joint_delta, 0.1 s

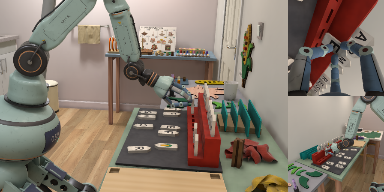R joints -19 27 127 25 -49 -11, 549 128 834, 88 0 -47, 47 0 88, 22, tips 0 -16 144, 20 8 146, -19 8 146. Torso joints 155. Base. Camera 527 -1133 1204, -12 95 -27, 99 13 2

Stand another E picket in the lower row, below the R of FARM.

R501506494501499500485t500500500i492498497m509499497 B500500500
